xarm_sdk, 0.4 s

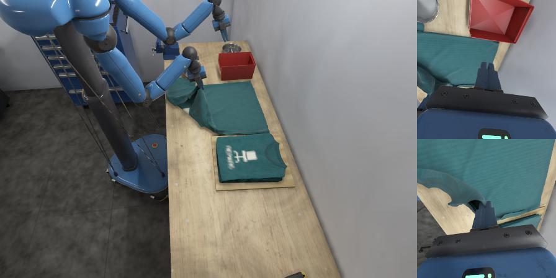R 472 -49 1081, 26 -1 -97, 97 0 26, 3. L 650 221 1203, 32 -15 -93, 95 5 32, 4. Base. Camera 349 -1059 1991, 10 58 -81, 99 -14 3
right.set_servo_cartesian([471.8, -49.5, 1081.1, 165.0, 0.5, 89.9])
right.set_gripper_position(26)
left.set_servo_cartesian([650.2, 220.7, 1203.0, 161.0, 9.0, 89.7])
left.set_gripper_position(36)
base.move(0.0, 0.0, 0.0)

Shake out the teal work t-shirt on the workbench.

right.set_servo_cartesian([495.2, -31.8, 1033.7, 170.1, 0.3, 89.9])
right.set_gripper_position(25)
left.set_servo_cartesian([650.0, 220.7, 1203.0, 161.0, 9.0, 89.7])
left.set_gripper_position(63)
